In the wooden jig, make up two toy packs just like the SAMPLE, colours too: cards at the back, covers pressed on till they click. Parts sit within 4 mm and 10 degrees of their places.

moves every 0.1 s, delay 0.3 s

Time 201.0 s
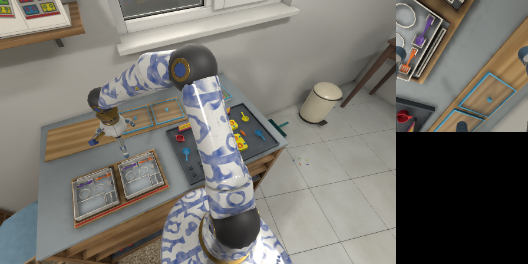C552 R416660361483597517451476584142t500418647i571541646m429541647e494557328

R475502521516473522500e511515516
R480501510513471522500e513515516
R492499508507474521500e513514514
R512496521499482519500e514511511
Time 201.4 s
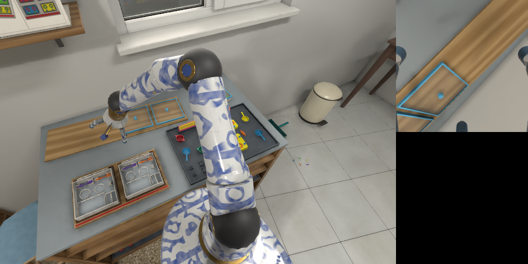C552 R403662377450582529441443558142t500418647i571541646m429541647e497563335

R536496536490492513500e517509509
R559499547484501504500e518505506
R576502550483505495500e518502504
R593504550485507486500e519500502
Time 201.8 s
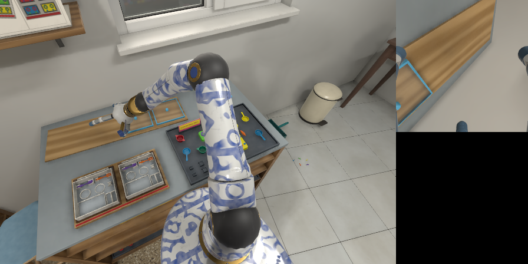C552 R403661384423562513446424537142t500418647i571541646m429541647e503569341

R608506547487508479500e519499501
R617505540488511474500e517498500
R619501532489514471500e516498499
R618496525491516470500e514498498
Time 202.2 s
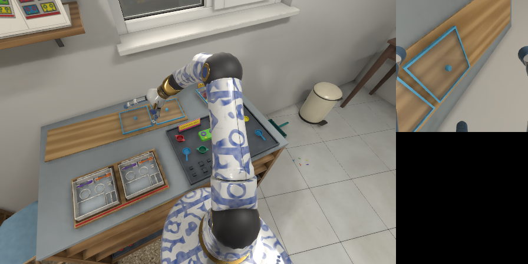C552 R437662405431572505443441557142t500418647i571541646m429541646e511569342

R612491517492517471500e512498498
R600487510493518473500e510498499
R584485505495517477500e507498499
R566485502496514481500e505499499
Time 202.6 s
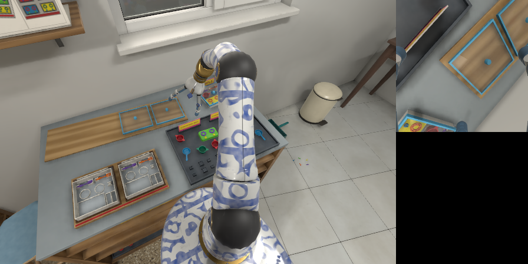C552 R489662418465594503440475576142t500418647i571541646m429541646e518569342

R547488500497510486500
R527492500499506491500
R511497500
R502499500
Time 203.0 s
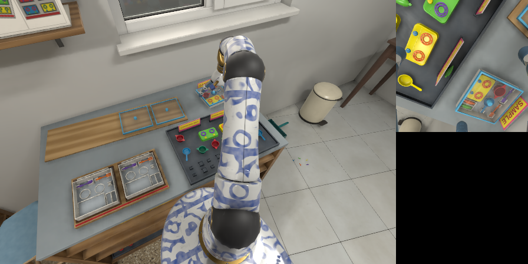C552 R520657419492600501453496588142t500418647i571541646m429541646e523568342

hold
hold
R500508500t500505500i495497500m505497500
R500518500t500511500i490494500m510494500
R500526500t500511500i490494500m510494500
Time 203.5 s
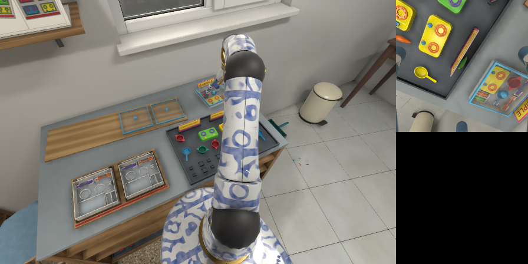C552 R527655419500600500458500591142t500418647i571541646m429541646e523568341

R500530500t500509500i490494500m510495500
R500529500500500500500t500506500i490494500m510495500
R500525500t500505500i490494500m510494500
R500514500t500505500i490494500m510494500
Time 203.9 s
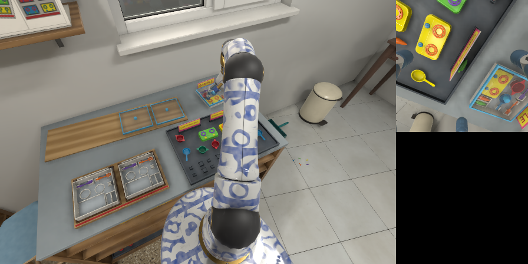C552 R527660419500600500458500591130t500427647i563536647m437536647e523570343

R500504500t500507500i490494500m510494500
Rt500508499i490494500m510494500
Rt500509500i490494500m510494500
R500500500t500509500i490494500m510494500
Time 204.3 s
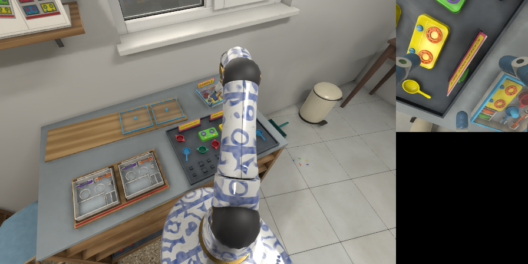C552 R528672419500600500458500591103t500436647i550528647m450529647e523575346

Rt500509500i489494500m510494500
Rt500508500i489494500m511494500
Rt500511500i489494500m511494500
Rt500512500i489494500m511494500
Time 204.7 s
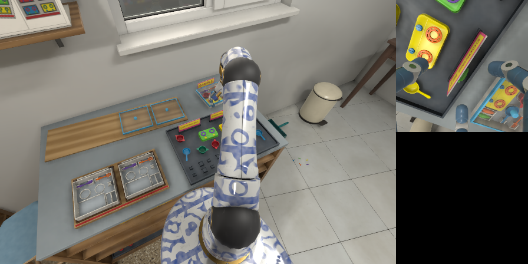C552 R528672419500600500458500591077t500447647i537521647m462522647e523575346

R499500500t500512500i490494500m511494500
R498501500t500513500i495497500m505497500
R498502499t500513500i496498500m504497500
R498502499i499499499m502499499
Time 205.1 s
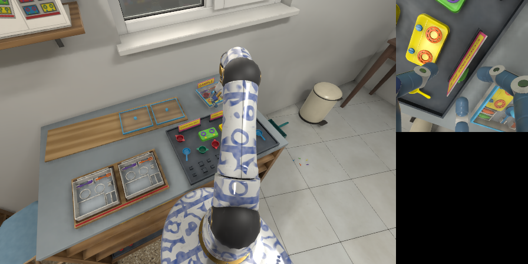C552 R528672419500600500458500591048t500460647i524514647m475514647e523575346

R498501500t500503499i494496498m507496498
R498501500t500502500i499499500m501499500
R498502500t500502499i499500499m501499499
R499502499t500506498i496498498m504498498
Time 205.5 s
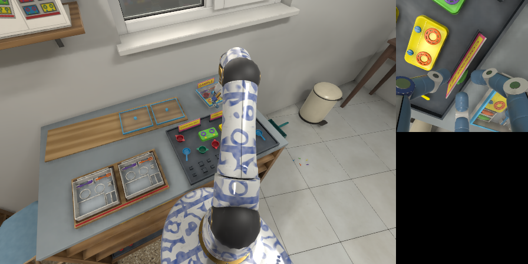C552 R527673419500600500458500591028t500476647i518511647m482511647e523575346

R499502500t500501500i501501500m499501500
R499502500t500502499i497499499m502499499
R499503500t500504499i494497498m505497498
R499503499
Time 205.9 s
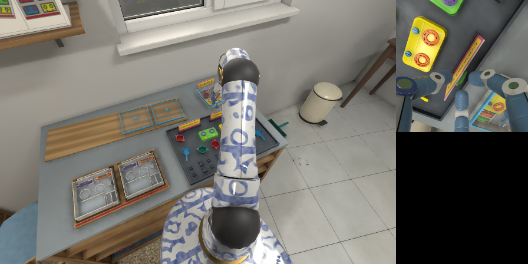C552 R526674419500600500458500591021t500479646i515509645m485508645e522575346

R499502499t500499501i505502502m496503502
R499502500t500497502i507504503m493504503
R500502500
R500502500
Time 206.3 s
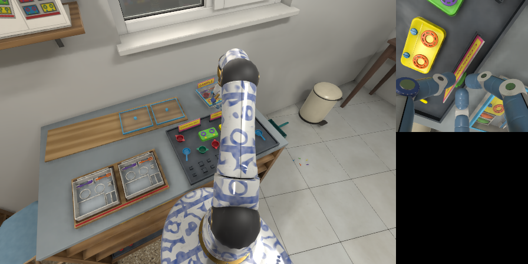C552 R526675419500600500458500591011t500483645i510506644m489506644e522575346

R500502500
R499503500
R499503500
R500502500
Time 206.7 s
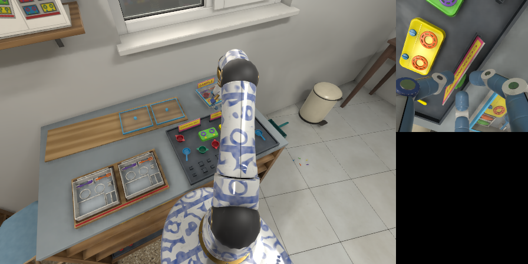C552 R525676419500600500458500591023t500480647i517510646m483510647e522576346

R500502500
R500502500
R500502500
R500502500
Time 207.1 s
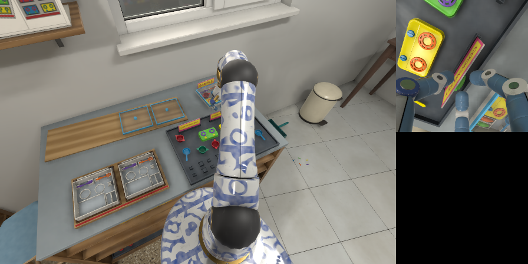C552 R525677419500600500458500591024t500480647i517510646m483510647e522576347

R500503500
R500503500
R500502500
R500502500
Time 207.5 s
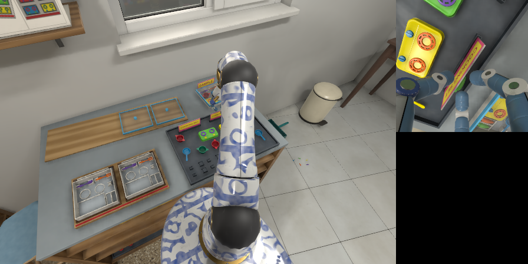C552 R525678419500600500458500591024t500480647i517510646m483510647e522577347

R500503500
R500503500
R500502500
R500502499
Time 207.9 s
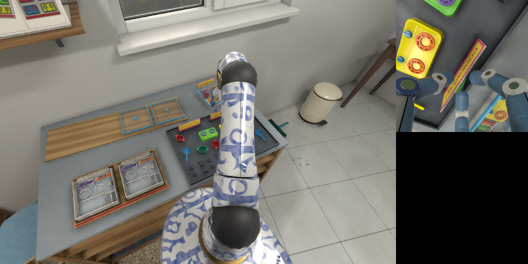C552 R525679419500600500458500591024t500480647i517510646m483510647e522577347

R500502499
R500502500
R500502500
Rt500505500i496498500m504497500
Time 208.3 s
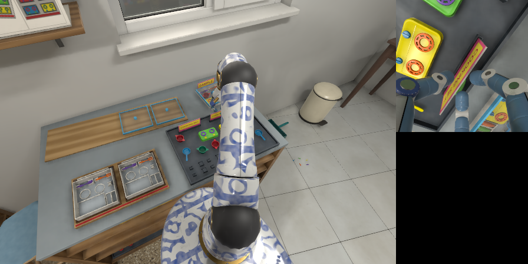C552 R525681419500600500458500591024t500480647i517510646m483510647e522578348

hold
Rt500505500i496497500m505497500
Rt500505500i496497500m505498500
Rt500505500i496497500m505498500
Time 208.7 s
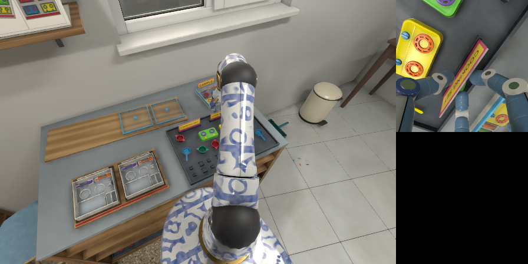C552 R525681419500600500458500591022t500481647i517510647m483510647e522578348

Rt500505500i495498500m505497500
Rt500505500i495498500m505497500
Rt500501500i495497500m505497500
Rt500502498i498498498m503498498
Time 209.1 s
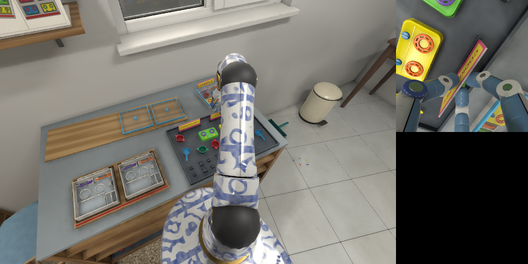C552 R525681419500600500458500591009t500488647i511506647m489506647e522578348

Rt500506496i495496496m506495495
Rt500509496i493495495m507494494
hold
Ri494495496
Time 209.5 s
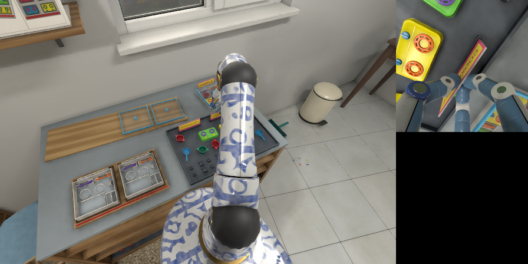C552 R525681419500600500458500591003t500490647i508505647m493505648e522578348

Ri493495496m507495496
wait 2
R500487500
R500472500
R498459498
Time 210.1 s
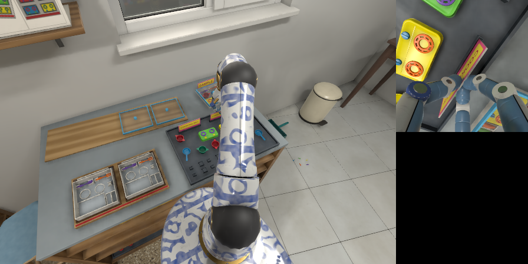C552 R525681419500600500458500591001t500491647i507505646m494505646e522578348

R492453495
R474463485
R457478474499500499500
R447490469
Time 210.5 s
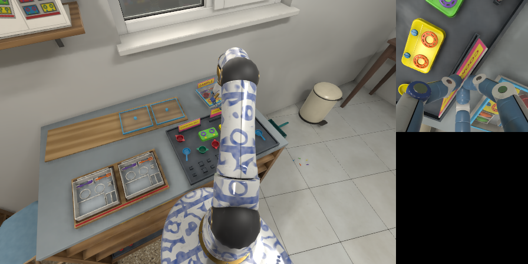C552 R525671419500600500458500591001t500491647i507505646m494505646e522573345

R445497467
R445500467500500499500
R444500467
R444499467
